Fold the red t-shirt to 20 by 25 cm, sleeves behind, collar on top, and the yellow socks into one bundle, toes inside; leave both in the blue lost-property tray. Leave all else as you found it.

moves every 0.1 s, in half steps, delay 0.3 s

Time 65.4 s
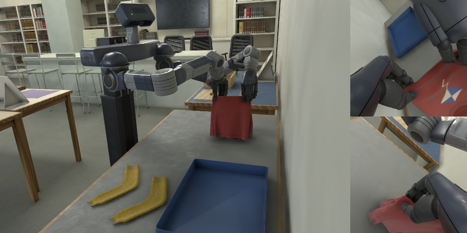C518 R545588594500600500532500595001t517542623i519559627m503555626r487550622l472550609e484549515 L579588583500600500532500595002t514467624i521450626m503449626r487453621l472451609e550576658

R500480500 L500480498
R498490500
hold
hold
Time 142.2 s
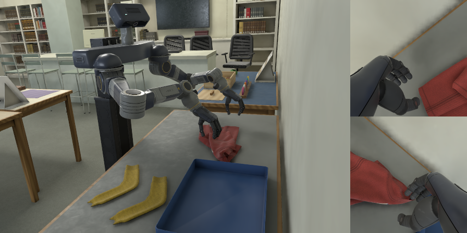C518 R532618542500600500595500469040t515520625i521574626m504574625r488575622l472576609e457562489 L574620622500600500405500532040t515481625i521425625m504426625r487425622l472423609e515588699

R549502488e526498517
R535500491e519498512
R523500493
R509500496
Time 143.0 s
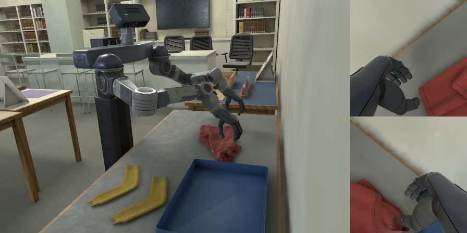C518 R552619538500600500595500468040t515520625i521574626m504574625r488575622l472576609e466562495 L574620622500600500405500532040t515481625i521425625m504426625r487425622l472423609e515588699

hold
hold
R496500499
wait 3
R500498502502496500500t500504499i500498500r500497500l500497500 Lt500501500m500499500r500499500l500499500
R501498504502492500500t501509498i500496499m500498499 L496500499
R503498505500484500500t500503500i500498500m500499500
R506498509500478500500t500507499i500497499m500498500
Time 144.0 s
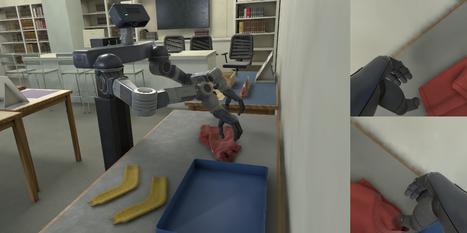C518 R552619537500600499595500468040t515520625i521574626m504574625r488575622l472576609e466562494 L574620622500600500405500532040t515481625i521425625m504426625r487425622l472423609e515588699

R509500512500474500500t500497501i500500501m500498501 L496500499
R511500512500472500500 L496502499
R509500514500470500500i500501500e502498502 L496502499
R509500514500468498500e502498502 L496502499
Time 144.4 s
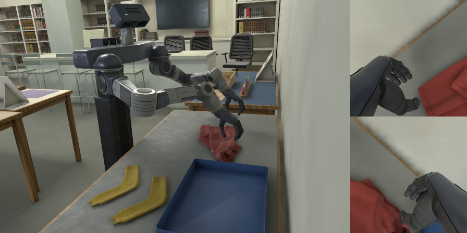C518 R553619539500600500598500479032t515525624i521571625m504573625r488572622l472574609e465563494 L574620622500600500405500532041t515482625i521425625m504425625r487424622l472422609e515588699

R509502514500468498500e502502502 L496504499
R509502512502470500500 L496506499
R509502512502470500500 L496506499
R509502514500470500500 L496504499
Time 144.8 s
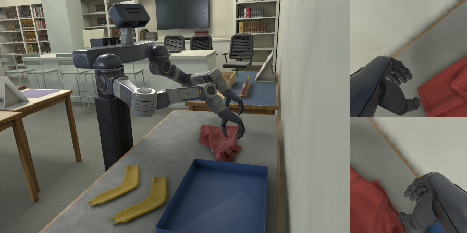C518 R555619542500600500600500499033t515523624i521571625m504571626r488572622l472574609e466563494 L573621622500600500405500532041t515482625i521425625m504425625r487424622l472422609e514588699

R507504515500470500500 L494506499
R507504515500470500500 L496506501
R507504513500468498500 L496508499
R507506513500468498500e511512512 L496508499
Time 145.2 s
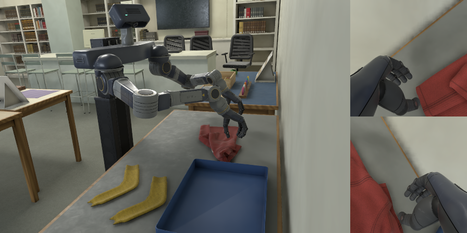C518 R558620545500600500597500525034t515523625i521571625m504571626r488572622l472574609e467565496 L573622621500600500405500532041t515482625i521425625m504425625r487424622l472422609e514590699

R507506513500470500500e513512516 L496508499
R507506513500470500500e518512519 L496508499
R505508515502468500500 L496510499
R505508513502468500500 L496510499
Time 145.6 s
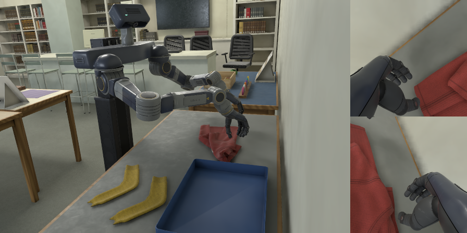C518 R560621548500600500590500544034t515523625i521571625m504571626r488572622l472574609e469568498 L572624621500600500405500532041t515482625i521425625m504425625r487424622l472422609e513591699

R505508513500470500500 L496510499
R505510513500470500500 L496510499
R505518513500470498500 L494514499
R505528513500470498500 L494516499
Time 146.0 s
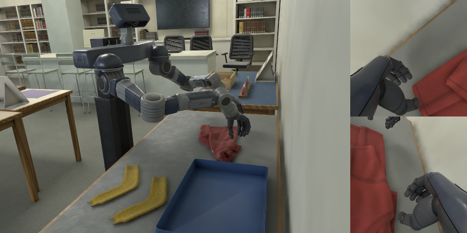C518 R562623551500600501575500566034t515523625i521571625m504571626r488572622l472574609e473571502 L572627621500600500405500532041t515482625i521425625m504425625r487424622l472422609e512592699

R504532511500472500500 L496516499
R504528509500476500500 L498516498
R502522508500482500500 L496512499e500500500
R499514504500488500500 L496506499
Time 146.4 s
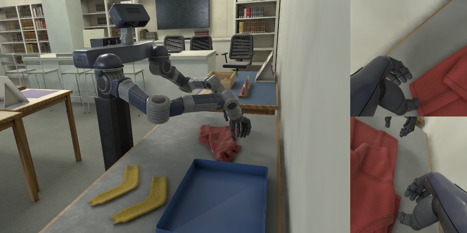C518 R564628554500600500558500582034t515523625i521571625m504571626r488572622l472574609e477574508 L571630621500600500405500532041t515482625i521425625m504425625r487424622l472422609e511594699

R498506500 L498502498
hold
hold
hold
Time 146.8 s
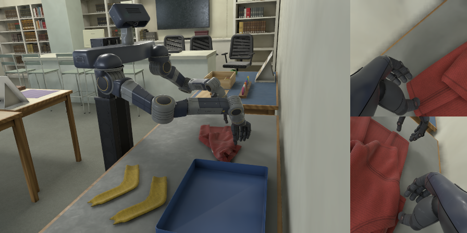C518 R565633556500600501546500589034t515523625i521571625m504571626r488572622l472574609e481576514 L571633621500600500405500532041t515482625i521425625m504425625r487424622l472422609e510594699

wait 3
R498498498
hold
hold
R501504504500498500500t500501500i500498501m500498500r500498500l500498500 L496504501
R504508507500496500500t500505499i500499500 L496508503
R502510510500496500500t500501500i500498500 L498510502
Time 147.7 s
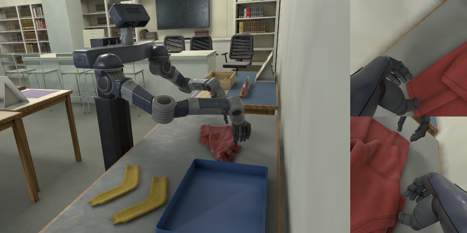C518 R565633556500600501545500589034t515523625i521571625m504571626r488572622l472574609e481576514 L571633621500600500405500532041t515482625i521425625m504425625r487424622l472422609e510594698

R504512509500496498500 L498512502
R504512507500496498500 L496512501
R504510507 L496512501
R504510509500498500500 L498510502
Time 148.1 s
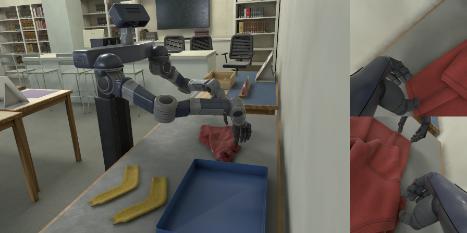C518 R566635557500600500543500590029t515525624i521570625m504569625r488570622l472572609e483577517 L571635621500600500405500532041t515482625i521425625m504425625r487424622l472422609e509595699

R502510510500496500500 L498510502
R499506504
hold
R498498498
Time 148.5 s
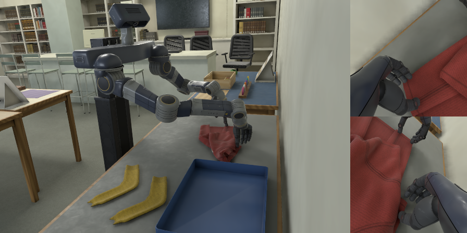C518 R568638560500600500541500591030t515524624i521569625m504569625r488570622l472572609e485577520 L571638622500600500405500532041t515482625i521425625m504425625r487424622l472422609e507596699

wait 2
R498502500 L498502500
R498504500 L498504500
R496506501 L498506498
R496506499 L498506498
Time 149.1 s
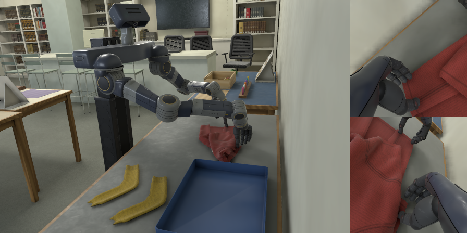C518 R568639560500600500540500592030t515524624i521569625m504569625r488570622l472572609e485578522 L571639622500600500405500532041t515482625i521425625m504425625r487424622l472422609e507597699

R496506499 L498506498
R498506498 L498506500
R498508498 L498506500
R496506501 L498506500
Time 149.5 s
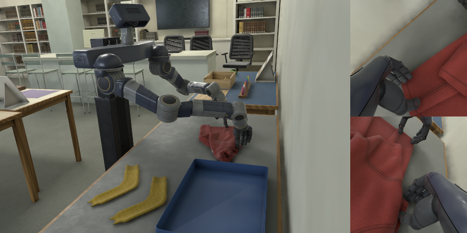C518 R568640560500600500540500592030t515524624i521569625m504569625r488570622l472572609e485578522 L571640622500600500405500532041t515482625i521425625m504425625r487424622l472422609e507597698

R496506501 L498506500
R498498498 L498498498i500499500m500499500
R498498498
hold
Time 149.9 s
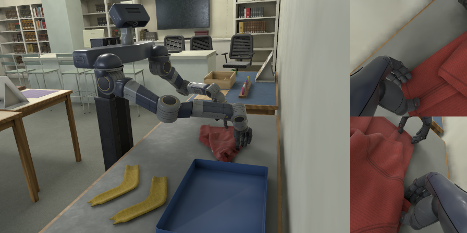C518 R568642560500600500540500592030t515524624i521569625m504569625r488570622l472572609e485579523 L571641622500600500405500532041t515482625i521425625m504425625r487424622l472422609e506598698

L498500500
hold
hold
hold
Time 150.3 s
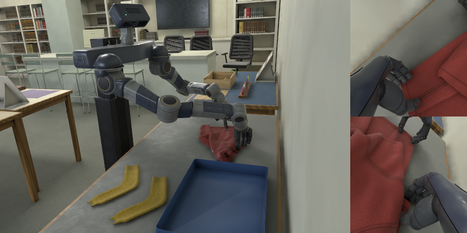C518 R568642560500600500540500592031t515524624i521569625m504569625r488570622l472572609e486579523 L571641621500600500405500532042t515482625i521425625m504425625r487424622l472422609e506598698

R496500501t499500500 L498502500
R496504501 L498504500m500499501
R496506499 L498506500t500500499
R498508498 Lm499499501
L498506498
R498508500
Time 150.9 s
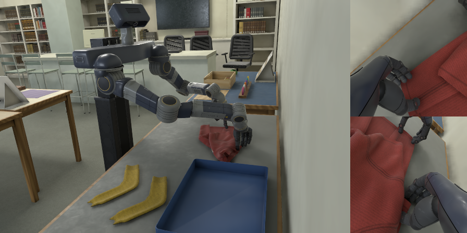C518 R568642560500600500540500592030t515524624i521569625m504569625r488570622l472572609e485579523 L571641622500600500405500532042t515482625i521424625m504425625r487424622l472422609e506598698

L498506500i501501501
Lt500500501
Rt501500500 Lm500499501
hold
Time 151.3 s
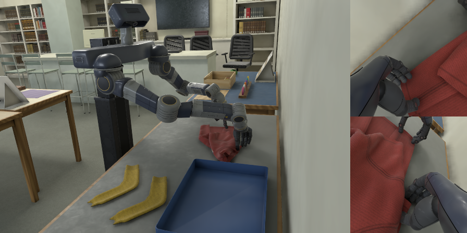C518 R568642560500600500540500592031t515524624i521569625m504569625r488570622l472572609e486579524 L571641622500600500405500532042t515482624i521425625m504425625r487424622l472422609e506598698

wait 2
Rt501501500
Li500500499m500498500
hold
Rt501501501
hold
R496508499500500500500
R496508501498500500500
R498508500496500503500
hold
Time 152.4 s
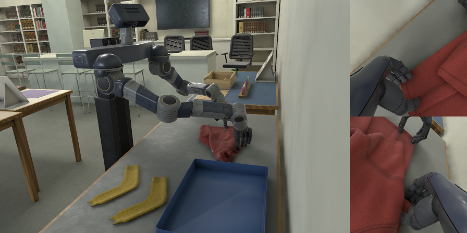C518 R568642560500600500540500592031t515524625i521569625m504569625r488570622l472572609e486579524 L571641622500600500405500532042t515481624i521425625m504424625r487424622l472422609e506598698

R498506498500500500500 Lm500499501
R496506499 Lt500501500
Li499500501
Rt500500499
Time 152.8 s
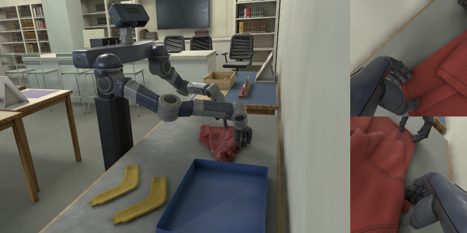C518 R568642560499600497540503592030t515524625i521569625m504569625r488570622l472572609e487578525 L571641622500600500405500532042t515481624i521425625m504424625r487424622l472422609e506598698

hold
hold
hold
Rt500504500i500496500m500495500r500495500l500495500 Lt500496500i500507499m500504500r500505500l500504500
Lt500495500m500505500
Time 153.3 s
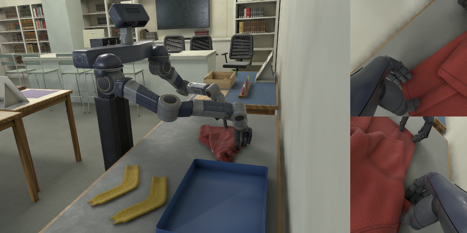C518 R568642560499600497540503592030t515525624i521569625m504569625r488570622l472572609e486578524 L571641622500600500405500532042t515482624i521425626m504425625r487424622l472422609e506598698

Ri500496500m500495500r500495500l500495500 Lm500505500r500505500l500504500
Rt500504500i500495500m500495500r500495500l500494500 Lt500495500i500505500m500505500r500505500l500504500
R498508498m500495500r500495500l500494500 Lt500495500m500504500r500505500l500505500
Rt500504500i500495500m500495500r500495500l500494500 Lt500495500i500504500m500504500r500505500l501505500
Rt500504500i500495500m500495500r500495500l501494500 L500508500t500494500i500505500m500504500r500505500l501505500
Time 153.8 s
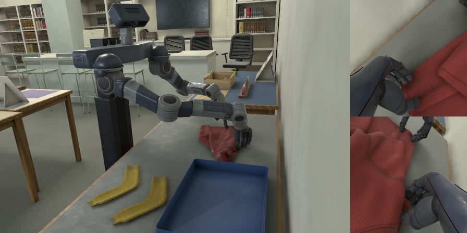C518 R568642560499600498540502592025t515526624i521566625m504565625r488566622l472567610e486579524 L571641622500600500405500532035t515480624i521430625m504429625r487429622l472425609e506598698

R498510498t500505500i500494500m500495500r500495500l501494500 Lt500494500m500504501r500505500l500505500
Rt500505500i500494500m500495500r500495500l500494500 Lt500493500i500505500m500504501r500505500l500505500
Rt500506500i500494500m500495500r500495500l500494500 Lt501493499i500505500m500504500r500506500l500506500
Rt500506500i500493500m500494500r500495500l500494500 Lt501492499i500505500m500505500r500506500l500506500
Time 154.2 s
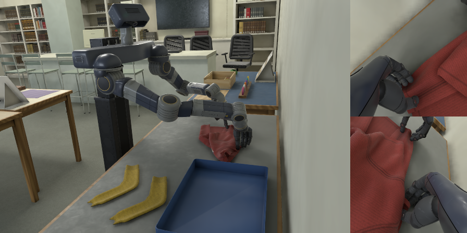C518 R568642560499600498540502592017t515529624i521562626m504559626r488559622l472560610e486578524 L571641622500600500405500532027t515477625i521435625m504434625r487435622l473432610e506598698

Rt500502500i500493500m500494500r500495500l500495499 Li500506500m500505500r500506500l500506500
Ri500493499m500494500r500494500 Li500506500m500505500r500506500l500506500
Rt500505499m500499499 L498506500t500494500i500506500m500505500r500506500l500506500
Rt502518494i499491496m500496497 Li500507499m500505500r500506500l500506500
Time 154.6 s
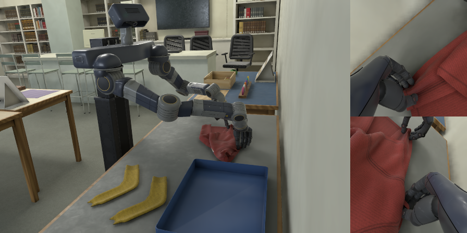C518 R568642560499600498540502592007t515532625i521556626m504553626r488553622l472552610e486578525 L571641622500600500405500532017t515472625i521440626m504439625r487442622l472439610e506598698

R496510499t503531488i498486493m500493495 L498508500t500493500i500508499m500505500r500506499l500506500
Rt504536483i498483491m501491495 Lt500497499i500507498m500505500l501505499
Li500506498m500506500
L498508500m500506500
